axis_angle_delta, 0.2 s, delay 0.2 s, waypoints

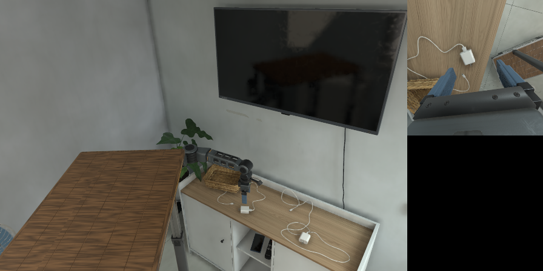R 474 -616 165, -1 0 -100, -97 24 0, 94. Camera -913 -553 1420, 86 10 -50, 7 -99 -8

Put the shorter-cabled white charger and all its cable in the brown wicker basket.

position: 2.9 -1.0 -2.1; rotation: 0.02 -0.03 1.00 9.3
